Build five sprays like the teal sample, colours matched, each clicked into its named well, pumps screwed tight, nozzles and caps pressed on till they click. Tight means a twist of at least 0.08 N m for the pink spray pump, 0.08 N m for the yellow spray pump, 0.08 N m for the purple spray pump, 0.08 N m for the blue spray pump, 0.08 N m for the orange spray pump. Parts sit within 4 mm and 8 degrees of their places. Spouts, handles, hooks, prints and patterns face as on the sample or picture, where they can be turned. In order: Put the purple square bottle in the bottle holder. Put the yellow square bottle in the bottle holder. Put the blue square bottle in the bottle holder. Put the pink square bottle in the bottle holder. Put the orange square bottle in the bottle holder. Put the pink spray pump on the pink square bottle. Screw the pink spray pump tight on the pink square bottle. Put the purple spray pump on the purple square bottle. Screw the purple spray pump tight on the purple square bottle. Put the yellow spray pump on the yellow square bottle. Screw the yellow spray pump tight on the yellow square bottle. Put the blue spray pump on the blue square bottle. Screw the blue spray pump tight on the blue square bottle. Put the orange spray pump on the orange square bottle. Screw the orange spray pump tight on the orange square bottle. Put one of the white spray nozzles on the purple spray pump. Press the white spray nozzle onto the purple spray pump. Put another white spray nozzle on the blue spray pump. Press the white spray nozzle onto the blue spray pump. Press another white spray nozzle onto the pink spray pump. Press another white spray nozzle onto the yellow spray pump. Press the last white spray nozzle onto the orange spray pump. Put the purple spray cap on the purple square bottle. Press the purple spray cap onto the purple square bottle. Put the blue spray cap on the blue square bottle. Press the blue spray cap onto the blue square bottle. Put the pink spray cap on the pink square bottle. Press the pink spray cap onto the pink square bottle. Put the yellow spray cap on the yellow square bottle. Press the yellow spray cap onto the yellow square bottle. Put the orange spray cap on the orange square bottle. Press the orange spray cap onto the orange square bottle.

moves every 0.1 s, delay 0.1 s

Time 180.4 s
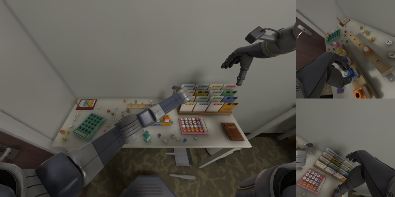C548 R586565343500600500499500600096t515488623i521606624m504606625r487607622l472604602e624560267 L516649347500600500600500494021t515472625i524436626m506436626r490460565l479461559e482597298 E500548

L499500500501528500500l500499498e476516502
L499500499500542500500t500495499r500499498l500499498
L499500499500549500500
L499500499500552500500e453520501
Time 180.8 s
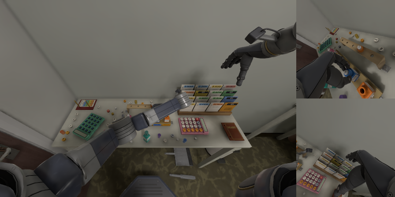C548 R586565343500600500499500600096t515488623i521606624m504606625r487607622l472604602e624561267 L516650347500600500594500467020t515472625i524437625m506437626r491460563l479461557e472604298 E500548

L499500499500552500500r499499499l500500499
L499500499500552500500
L500500499500552500500e451508495
L500500499500552500500
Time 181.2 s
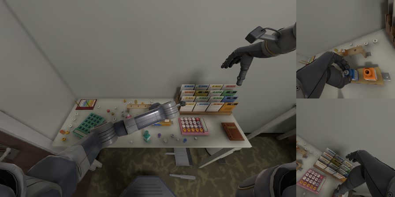C548 R586565343500600500499500600096t515488623i521606624m504606625r487607622l472604602e624560267 L516649347500600500534500406020t515472625i524438625m506438626r490459561l478460555e451611297 E500548

L499500499500552500500e456499494
L499500498500551499500
L499500499500550499500
L499500499500548500500e476483508
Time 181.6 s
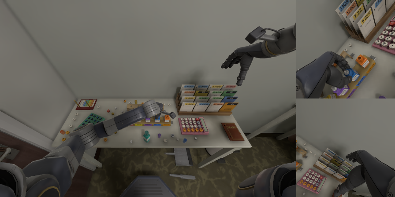C548 R586565343500600500499500600096t515488623i521606624m504606625r487607622l472604602e624561267 L516650347499600500466499406019t516472625i524437625m506438626r490459561l478460555e432611295 E500548

L499500499500546500500
L499500499499544500500
L499500499499543500500
L499500500500544499500
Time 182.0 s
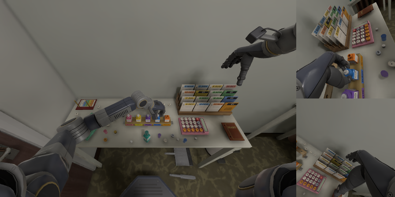C548 R586565343500600500499500600096t515488623i521606624m504606625r487607622l472604602e624560267 L516650347499600500409499458019t516472625i524437625m506437626r490459561l478460555e425603299 E500548

L499500500500545500500
L499500499500548500500
L499500499499550500500
L499500499499548500500
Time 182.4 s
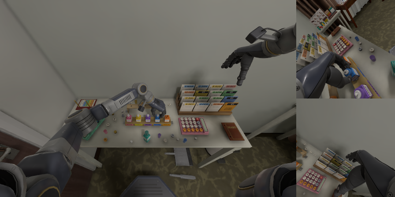C548 R586565343500600500499500600096t515488623i521606624m504606625r487607622l472604602e624560267 L516650347499600501401499516019t516472625i524437625m506437626r490459561l478460555e435598306 E500548

L499499499500544500500
L499499499500530499500
L499499499
L499499499501502500500t498494499m500503499r500500499
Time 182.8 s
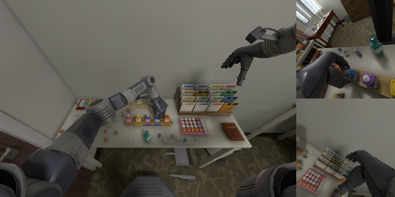C548 R586565343500600500499500600096t515488623i521606624m504606625r487607622l472604602e624560267 L516650347500600499435501576019t516472625i524437626m506437626r490459561l478460555e455588311 E500548

hold
Lt498495499m500502499
Lt499498500i500501500m500501500
Lt501501500i500499500m500500499r500500501
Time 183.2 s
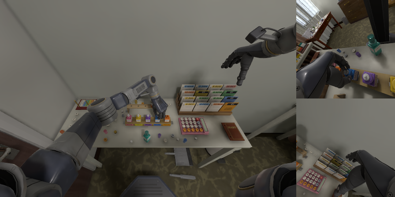C548 R586565343500600500499500600096t515488623i521606624m504606625r487607622l472604602e624560267 L516650347500600500437500577019t516471625i524437626m506437626r490459561l478460555e456588311 E500548

Lt501502500i500498500m500498500
Lt500503500i500497500m500497500
Lt500504500i500496500m500496500
L499499498t499504500i500495500m500493500r500500502l500500502
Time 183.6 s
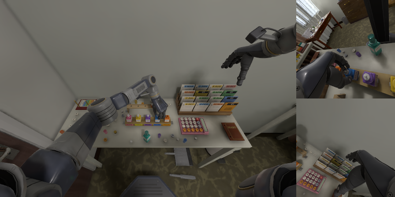C548 R586565343500600500499500600096t515488623i521606624m504606625r487607622l472604602e624560267 L516650347500600500437500577025t516474625i525434626m506435626r490459561l478460555e456588311 E500548

Li499496500m500495500l501501502
Lm500497500r500500502l501501504
Lt499500499m500500499r500500502
L499499498500499500500r500500502
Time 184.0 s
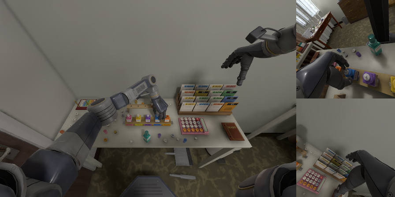C548 R586565343500600500499500600096t515488623i521606624m504606625r487607622l472604602e624560267 L516650347500600500437500577033t516477625i524430626m506429626r490459563l479461558e456588311 E500548

L499500499500485500500e480505499
L498500499500467500500r500501501
L497499498500456500500r500501501
L498498498500452499500e452523483
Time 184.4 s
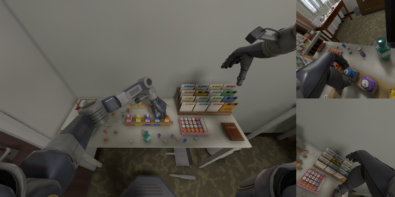C548 R586565343500600500499500600096t515488623i521606624m504606625r487607622l472604602e624560267 L516650347499600500415499553032t515477624i524430626m506430625r490459565l479461559e446592310 E500548

L499499499500452499500
L501499498500453500500
L501499498500454500500e482522480
L500499498500456499500
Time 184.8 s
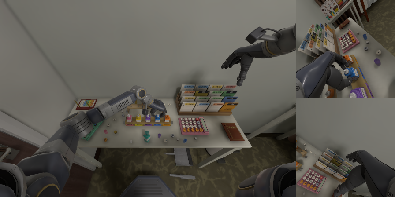C548 R586565343500600500499500600096t515488623i521606624m504606625r487607622l472604602e625561267 L516650347499600500401499484032t515477624i524430626m506430625r490460566l479461559e429600302 E500548

L499499499500457499500
L499499500500456500500
L499500500500455500500
L500500499500453500500
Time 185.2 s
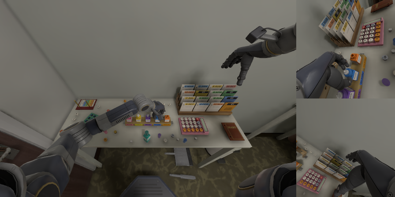C548 R586565343500600500499500600096t515488623i521606624m504606625r487607622l472604602e624560267 L516650347500600499426500433032t515477624i524430626m506430625r490460566l479461559e427609295 E500548

L499500499500451501500
L499499500500450501500e538502506
L499500500500450501500
L498500500500450501500
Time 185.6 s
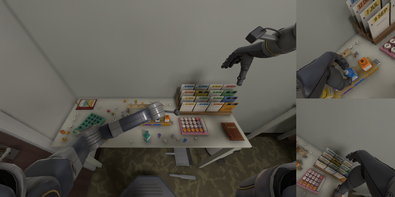C548 R586565343500600500499500600096t515488623i521606624m504606625r487607622l472604602e624560267 L516650347501600500499500400032t515477624i524430626m506430625r490460566l479461559e440613294 E500548

L498500499500451501500e548489508
L499500498500451501500e547482510
L499499499500451501500
L499499499500451501500
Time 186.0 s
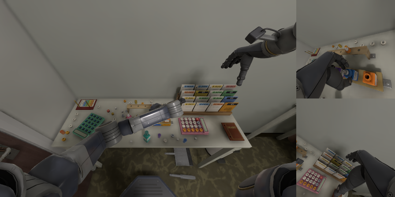C548 R586565343500600500499500600096t515488623i521606624m504606625r487607622l472604602e624560267 L516650347501600500567500426032t515477624i524430626m506430625r490460566l479461559e459609298 E500548

L499499498500454500500
L499499497500472500500
L499499498500491500500
hold
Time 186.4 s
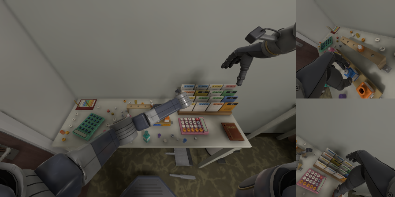C548 R586565343500600500499500600096t515488623i521606624m504606625r487607622l472604602e624560267 L516650347500600500595500469032t515477624i524430626m506430625r490460566l479461559e476602297 E500548

hold
L499499499500500500500
hold
Lt500496500i500506499m500504500
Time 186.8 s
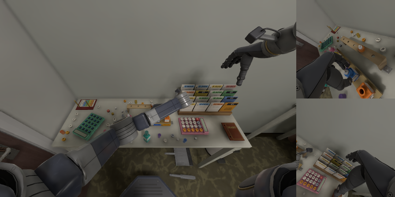C548 R586565343500600500499500600096t515488623i521606624m504606625r487607622l472604602e624560267 L516650347500600500596500470032t515477624i524430626m506430625r490460566l479461559e476602298 E500548

hold
L498500499i500506499m500504500
Lt500497500i500504500m500504500
Lt500497500i500504500m500504500
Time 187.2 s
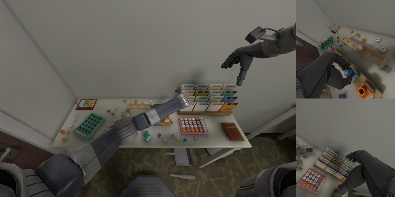C548 R586565343500600500499500600096t515488623i521606624m504606625r487607622l472604602e624560267 L516650347500600500596500470024t515473624i524435625m506434625r490460566l479461559e476602298 E500548

Lt500497500i500498500m500504500
Lt500501500i499500500m500499500
Lt500495499i499503499m500502499r500500499
Lt501490497i499506499m500505498r500500497l500500498
L499499499t501491498m500505498l501500497
L499499500500512500500t501490497m500505498r500500497
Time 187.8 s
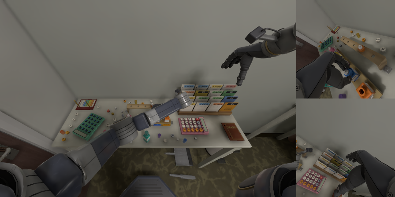C548 R586565343500600500499500600096t515488623i521606624m504606625r487607622l472604602e624560267 L516650347500600500596500470020t515471624i523436625m506436625r490460565l479461559e476602298 E500548

L499499500500534500500i499505499r500500497l501499497e469514503
L499499500500548499500t501491498
L498499499500553499500t501489497i500506498m500505498r500500497l500500498
L499499499500553500500t501487497m500506498r500500497l500500498e449513497
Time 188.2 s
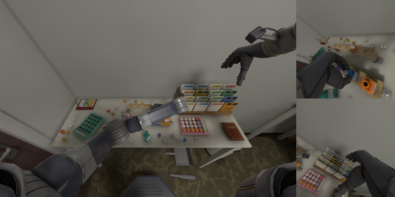C548 R586565343500600500499500600096t515488623i521606624m504606625r487607622l472604602e624560267 L516650347500600500574500433019t515471624i523437625m506437625r490460561l479460555e464607298 E500548

L499499499500553500500t501485496i499507498l500500498
L500499499500553500500r500499497l500499498e450505494
L500499499500553500500t501484496i499507498m499507498
L499499499500553499500i499508498l500499499e458496496
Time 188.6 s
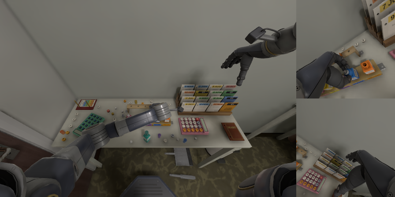C548 R586565343500600500499500600096t515488623i521606624m504606625r487607622l472604602e624561267 L516650347500600499513499401019t516471624i524437625m507437625r490460559l479460553e443612296 E500548

L499499499500552499500t500486496i499507498m499506498r500499499l500499499
L499499499500549499500t500485496i499508498m500507497
L499499499500546499500r499499499l500499499
L499499500500544500500r499499499
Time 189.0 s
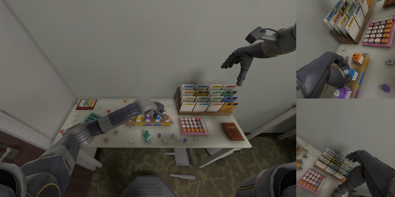C548 R586565343500600500499500600096t515488623i521606624m504606625r487607622l472604602e624561267 L516650347499600499438499421018t516470624i524437625m506437625r490459557l478459552e428609295 E500548

L500499499500543500500i498509497
L500499499500543499500
L500500499500545499500t495486495r500499500
L499500498500548500500
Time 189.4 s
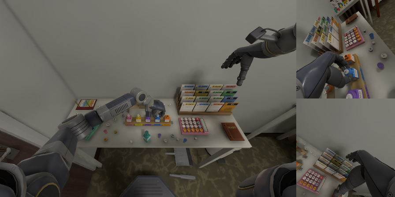C548 R586565343500600500499500600096t515488623i521606624m504606625r487607622l472604602e624561267 L516650347499600500401499483018t520470624i524436626m506439625r490458556l478458551e428602301 E500548

L499499498500543499500t492486495m500504498e533481519
L500498497499524499500
hold
hold
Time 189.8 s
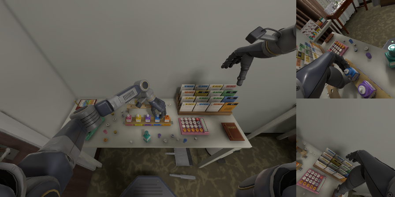C548 R586565343500600500499500600096t515488623i521606624m504606625r487607622l472604602e624560266 L516650347500600500407500538018t514470624i523436626m505439624r490457556l478458551e438595307 E500548

L499498496501501500500t501486496i499511497m501503499
hold
hold
L499499497500516500500
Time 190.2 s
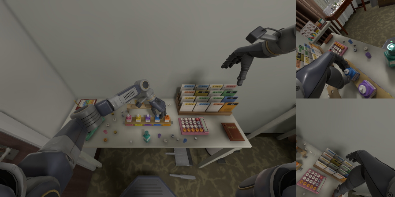C548 R586565343500600500499500600096t515488623i521606624m504606625r487607622l472604602e624560266 L516650347500600500408500539017t512470624i524436626m506439624r490457556l478458551e438595307 E500548

L498498496500529500500t502486496
L499498496500521500500
L499499497500508500500
Lt503486496
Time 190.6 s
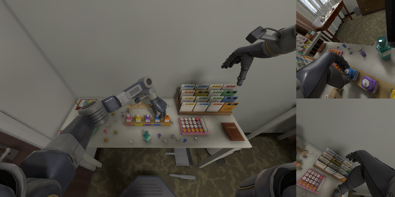C548 R586565343500600500499500600096t515488623i521606624m504606625r487607622l472604602e624560266 L516650347500600500421500561017t513470624i524436626m506440624r490457556l478458551e447591309 E500548

hold
L498499498500500500500
hold
hold
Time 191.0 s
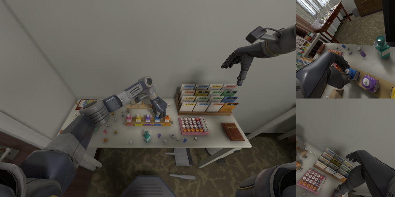C548 R586565343500600500499500600096t515488623i521606624m504606625r487607622l472604602e624560266 L517650347501600500422501563017t513470624i524436626m506440624r490457556l478458551e448591310 E500548

Lt503486496i498511496m500502500
Lt503488497i498510497m500501500
Lt501495499i499504499
Lt500501500i500499500m500500499
Lt500502500i500498500m500498500
Lt500503500i500497500m500497500
Lt500503500i500496500m500496500
Lt501506500i500493500m500491500r500502503l500501503
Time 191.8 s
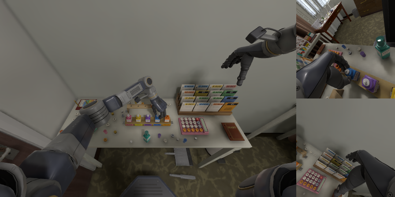C548 R586565343500600500499500600096t515488623i521606624m504606625r487607622l472604602e624560267 L517650347501600500422501563021t513473624i524434626m506438624r490457556l478458551e448591310 E500548

L499500499t501504500r500503504
Li500497500m500494501r500501505l501502506
Lr500500503l500501504
L499499499500499500500r500500502l500500503
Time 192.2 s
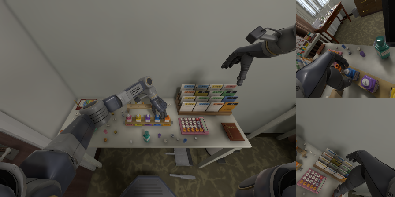C548 R586565343500600500499500600096t515488623i521606624m504606625r487607622l472604602e624560267 L517650347501600500422501563034t514478624i524428626m506429625r490460560l478460554e448591310 E500548

L498499498500486501500r500500502l500500502
L498499498500469501500r500500502
L497499498500460500500r500500502e459519485
L498498498500457499500r500500502l501500501
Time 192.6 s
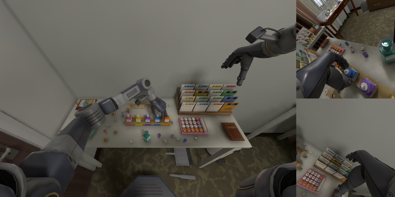C548 R586565343499600500499500600096t515488623i521606624m504606625r487607622l472604602e624560267 L516650347499600500413499550035t514478624i524428626m506428625r490459562l478460557e440595308 E500548

L499498498500457500500r500500502
L500498498500458500500r500500502l501500501
L501498498500458500500
L500498499500459500500l500501501
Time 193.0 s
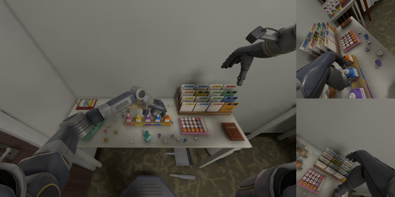C548 R586565343500600500499500600096t515488623i521606624m504606625r487607622l472604602e625560267 L516650347499600500402499481035t514478624i524428626m506428625r490459565l479460559e427602301 E500548

L499492499500472499500e497502497
L499485501500488499500
L494483516500491500500
L488485533500486500500
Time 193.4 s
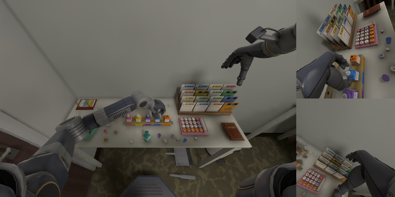C548 R586565343500600500499500600096t515488623i521606624m504606625r487607622l472604602e624561267 L516646347500600500418500443035t514478624i524428626m506428625r490459566l478461560e424603299 E500548

L484490544500482500500
L484497547500481500500e510488512
L487504538500485500500
L491509524501490500500
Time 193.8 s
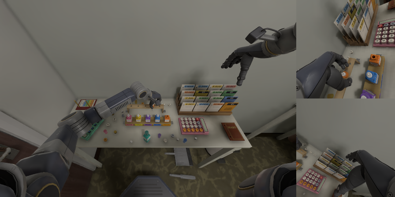C548 R586565343500600500499500600096t515488623i521606624m504606625r487607622l472604602e624560267 L511642365500600499435500424035t514478624i524428626m506428625r490459566l478461560e427598303 E500548

L495508511501494500500
hold
hold
L499500499
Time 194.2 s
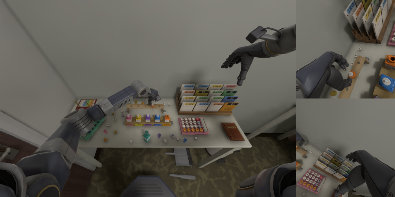C548 R586565343500600500499500600096t515488623i521606624m504606625r487607622l472604602e624560267 L508645372500600500443500418035t514478624i524428626m506428625r490459566l478461560e430598304 E500548

Lt501498501i500504500m500503500
L499507499t501496501i500507500m500505500
L499517499m500505500
L498518499t500494500i500507500m500505500
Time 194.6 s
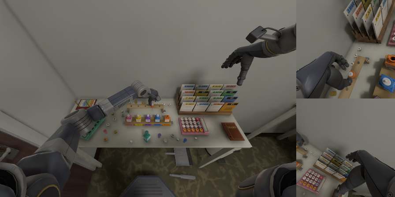C548 R586565343500600500499500600096t515488623i521606624m504606625r487607622l472604602e624560267 L508646372500600500443500418031t515476625i524431626m506431625r490459566l478461560e430599303 E500548

L498514499t500494500i500507500m500505500
L499507498t500494500i500507500m500505500
L500502498t500499499i500502499m500505500
Lt501494498i499504498m500502499
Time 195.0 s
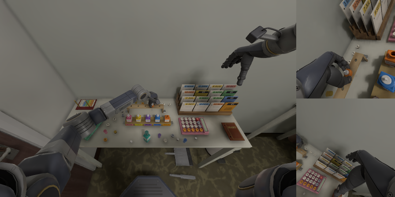C548 R586565343500600500499500600096t515488623i521606624m504606625r487607622l472604602e624560267 L508652372500600500443500418021t515472625i524437626m506436626r490459566l478461560e431601302 E500548

Lt501488497i499506498m500503498r500500498l501499498
L499495499t502483496i499508498m500504498r500500497
L499487499m500505498l501500497
L499475499t501486496m500506498r500500497l501500497
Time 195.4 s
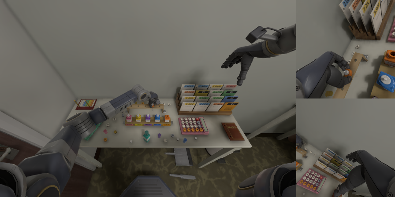C548 R586565343500600500499500600096t515488623i521606624m504606625r487607622l472604602e624560267 L508652372500600500443500418019t515471625i525438626m506437625r490459564l479460558e431601302 E500548

L499466499i498509497r500500497e497485508
L499464499l500500498e497482509
L499468499r500500497l500500498
L506474492500494500500
